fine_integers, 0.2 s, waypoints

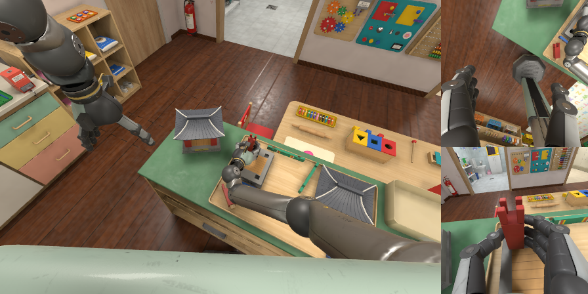R 658 -120 78, 85 -41 -33, -44 -90 -2, 26, tips 0 -22 144, 23 21 146, 0 21 146, -23 22 146. L 403 270 443, 0 0 -100, 0 -100 0, 126, tips 0 76 145, 23 -74 147, 0 -74 147, -23 -74 147. Base. Head 2 55. Camera 125 5 832, 57 2 -82, 4 -100 0
65777,-11985,7755,23172,-5465,16506,2625,0,-2249,14405,2303,2122,14615,0,2146,14629,-2303,2176,14631,40316,27025,44283,31399,-12,1,12610,0,7572,14487,2303,-7406,14655,0,-7406,14655,-2303,-7406,14655,0,0,0,384,9678

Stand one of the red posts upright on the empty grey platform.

65701,-12013,7481,23209,-5471,16454,1120,0,-1498,14205,2303,1721,14514,0,1696,14528,-2303,1729,14530,40418,26998,44258,31411,-12,2,12610,0,7572,14487,2303,-7406,14655,0,-7406,14655,-2303,-7406,14655,0,-2,-1,384,9678
